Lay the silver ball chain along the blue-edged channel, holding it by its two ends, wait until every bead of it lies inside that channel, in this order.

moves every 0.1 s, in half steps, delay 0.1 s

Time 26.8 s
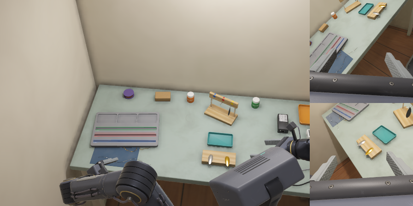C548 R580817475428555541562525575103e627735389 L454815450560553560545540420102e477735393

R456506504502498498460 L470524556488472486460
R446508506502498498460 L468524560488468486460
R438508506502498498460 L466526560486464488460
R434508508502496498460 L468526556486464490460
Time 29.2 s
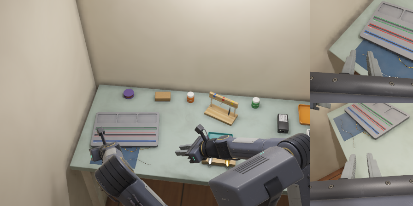C548 R504833487428558537553511584022e590748422 L423839495459569560589515544022e460745404

R438524508504496496500 L488512506502462506500
R440526508504496496500 L488512504502460504500
R442528508504496498500 L490514504504460504500
R442530506504494498500 L492516504506462504500
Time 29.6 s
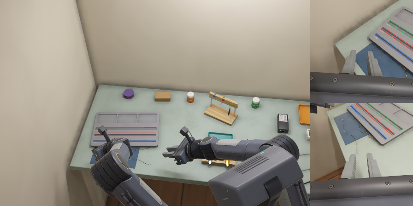C548 R491839489428560536550508586022e579754426 L420842497442566547572516567022e456749410

R448534508504494496500 L492518504508462502500
R452536506506494496500 L492518504508462500500
R456540504506494496500 L492522506508462500500
R466540504504496496500 L494526508510462498500
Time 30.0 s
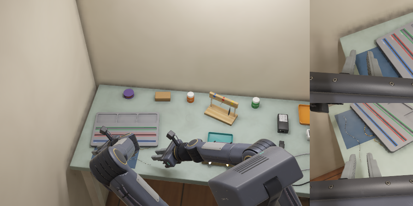C548 R480846491428560535546504589022e568761428 L418846498430564533551512585022e453756420

R474536502504496498500 L496528510512464496500
R484530502504496498500 L498528510512468496500
R492526502 L500530512510472496500
R496520498 L500524512508480494500
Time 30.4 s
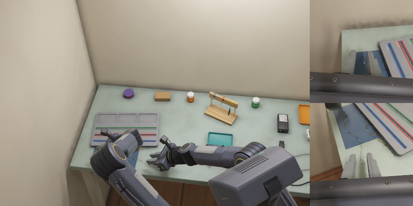C548 R474854492429561534544500590022e563769431 L417853501426564520529504596022e451764429

R500514498 L500518508506488496500
R500506498502498500500 L500510504504494498500
R500500498
R502498498500500500500
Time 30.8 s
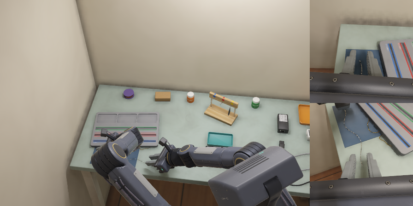C548 R474857492429561534543500590022e563772433 L417857503426565516521500598022e450769433

hold
hold
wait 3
R504496494 L502494498
hold
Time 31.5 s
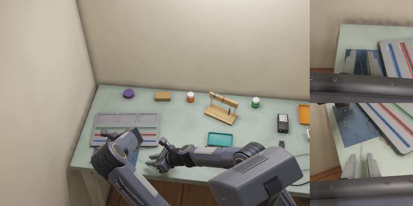C548 R474857492429561534543500590022e562772432 L417857503426565516521500598022e450769433

hold
L502498498
hold
R502500498 Le494508500
R500504498500498500500 L502504496500496500500
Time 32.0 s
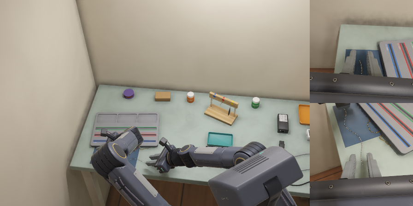C548 R474857492429561534543500590022e563771432 L417856503426565516521500598022e450768433

R500510498500494500500 L502510496500494500500
R500516498500492500500 L500516496500490500500
R500520500500492500500 L500518496500488500500
R500518498500492500500 L502516496500490500500
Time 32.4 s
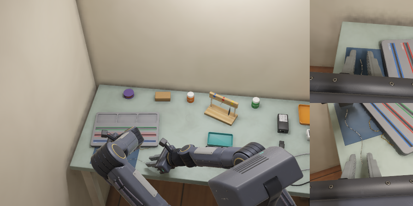C548 R474859492428562531540500592022e563773433 L417859502425565512516500599022e449771435

R502514498502494500500 L502512496500492500500
R502508498502496500500 L502508498
R502504498500498500500 L502504498500496500500
R500502498
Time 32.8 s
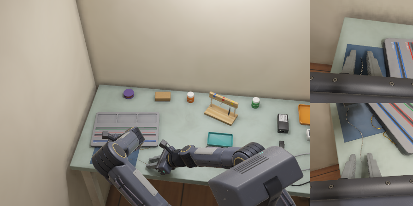C548 R474862492426561529536500593022e563776435 L417862502425565508511500599022e449774437

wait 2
R500500498 L500500498
R502500496500500500484 L500498500500500500484
R502498496
hold
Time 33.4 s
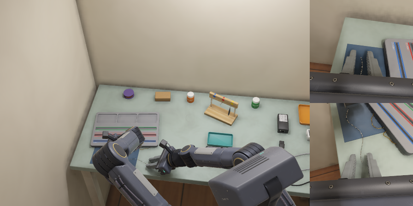C548 R474862492426561528536500593022e562776435 L417862502425565507510500600022e450774438

hold
R500498498
L500498494500500500500
L500498496
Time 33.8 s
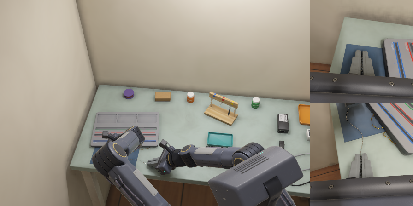C548 R474862492426562528536500593002e563776435 L417862503425565507510500599002e450774438

hold
hold
R502492498 L500492498
R502484498 L500482498
R502470498 L502468498
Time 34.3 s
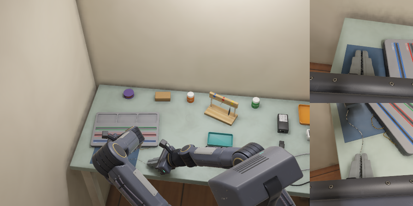C548 R473861492426562528536500593002e562776435 L417861502425565507510500599002e450774438

R500456498 L504458498
R500444498 L504448498
R500444496 L504444498
R502454498 L502454498
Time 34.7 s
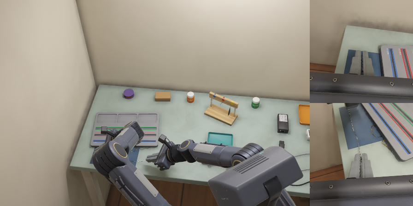C548 R473852492426562528536500593002e561771431 L417852502425565508510500599002e451769435

R500470498 L502468498
R500484500 L502486498
hold
L502496498
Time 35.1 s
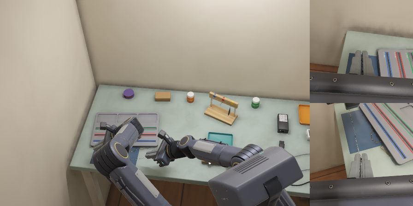C548 R473847492426562528536500593002e560767427 L417847502425565508510500599002e452766433

hold
hold
hold
hold
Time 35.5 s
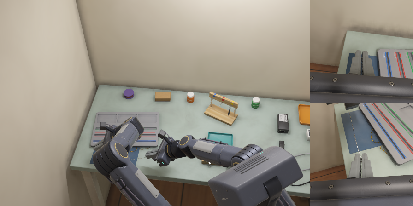C548 R473847492426562528536500593002e560767427 L417847502425565507510500599002e452766433

hold
hold
hold
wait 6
R502496502500498500500 L502496502
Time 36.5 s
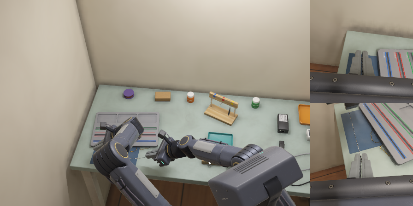C548 R473847492426562528536500593002e560767427 L417847502425565507510500599002e452766433

R502494510 L502494508
R504494524500496502500 L502492516
R504494536502494502500 L500492524
R504496552502492502500 L500496534500500502500
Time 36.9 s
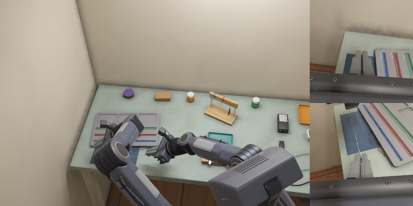C548 R473846494426561527534500594002e560768428 L417846504425565507510500599002e452766434

R502498560500490502500 L502498540
R504502566500490502500 L502502546
R504504562502490502500 L500504542502500502500
R506506556502490502500 L500508538
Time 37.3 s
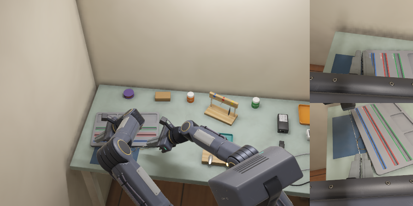C548 R474847509423561521527500596002e559778434 L417846514424565507510500600002e454771439

R506508546500492502500 L498508530500500502500
R506508536500494502500 L500508524500500502500
R504510526502496502500 L500508518
R504506516502496502500 L500506510
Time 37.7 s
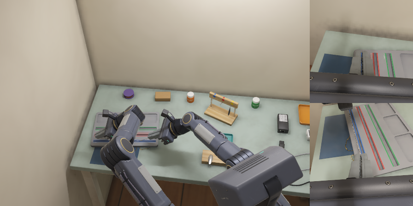C548 R474849518422560517522500598002e559794442 L417849520423564507510500600002e455776445

R504504508 L500502506
R502500502 L502500502
hold
hold
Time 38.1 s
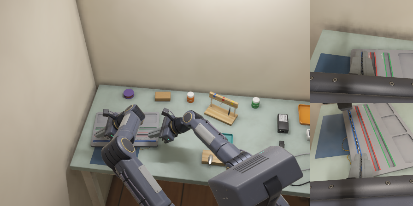C548 R474850520421559516520500598002e560801444 L417850522423564507510500600002e455778447

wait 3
R502500496 L502500498
R502504498 L502504498
R504508498 L500508498
R506512498 L500512498
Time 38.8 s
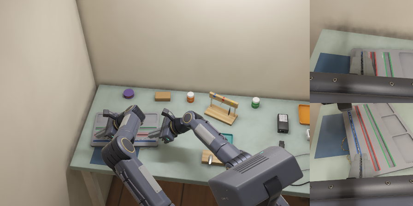C548 R474851520421559516520500598002e560801444 L417851522423564507510500600002e455779447

R504514496 L498514498e494518506
R504518496 L500516498e494518506
R504518496 L500516498e496516506
R504516496 L500516498
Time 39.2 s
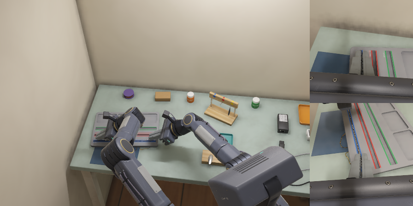C548 R475854520421559516520500598002e560803444 L416854522423564507510500600002e455781447

R504512496 L498512498
R504510496 L498510498
R504506498 L500506498
hold
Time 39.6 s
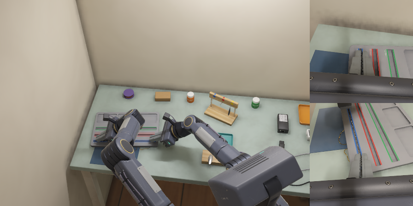C548 R475857520421559516520500598002e560804444 L416857522423564507510500600002e454783448

L502500498
R502498496
hold
hold
hold
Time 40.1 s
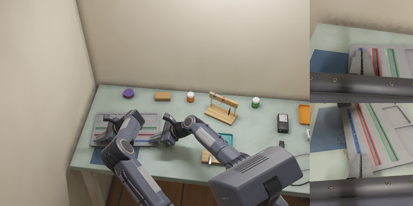C548 R475858521421559516520500598002e560805445 L416858522423564507510500600002e454783448

R502498494
hold
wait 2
R502496496500500500520 L502496498500500500520
hold
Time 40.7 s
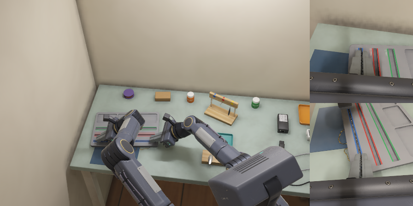C548 R475858520421559516520500598002e560804444 L416858522423564507510500600002e454783448

hold
R504498498
hold
hold
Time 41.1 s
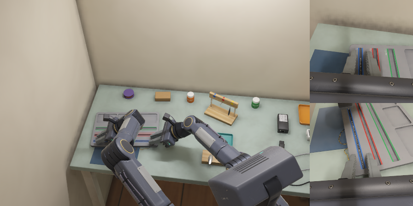C548 R475858520421559516520500598022e560804444 L416858522423564507510500600022e454783448

R502498496
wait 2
R502488496 L502488496
R504476496500500500540 L504476496500500502540
R510456494500500500540 L512456496500500502540
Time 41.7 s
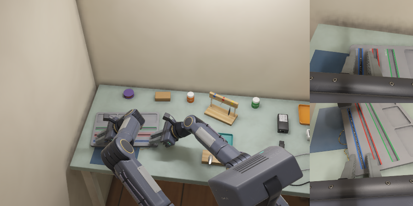C548 R475856520421559516520500598022e560803444 L416856522423564507510500600022e454783448

R520440492500500500540 L524440496500500500540
R532426490500500500540e512428488 L540426496502500500540
R544424490500500500540e518424484 L554422494502500500540
R548430490500500500540 L560430492500500500540
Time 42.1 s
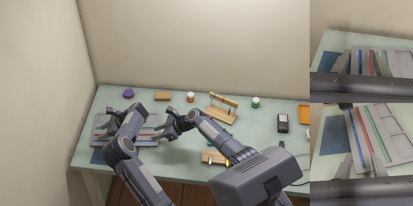C548 R480844519421559516520500598047e562792443 L422844521423563508510500599057e456776446

R546440488500500500540 L560440492500500500540
R534460488500500500540 L544460494500500500540
R522476492500500500527 L528476496500500500540
R512488496 L514486496500500500532
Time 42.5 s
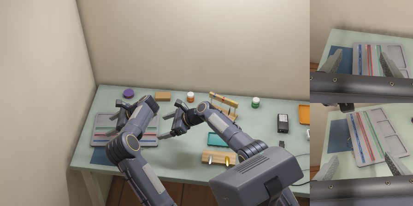C548 R488833517421559517521500598104e567778439 L432834520423564508510500599085e460769444

hold
hold
hold
hold
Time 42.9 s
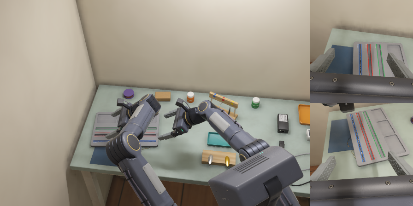C548 R489833517421559517521500598110e568777439 L433833520423564508510500599110e461768444

hold
hold
hold
hold
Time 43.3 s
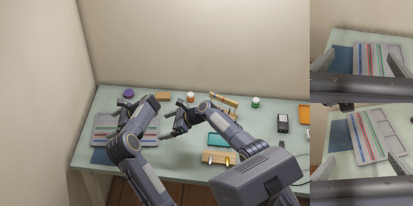C548 R489833517421559517521500598110e568777439 L433833520423564508510500599110e461768444

hold
hold
hold
hold
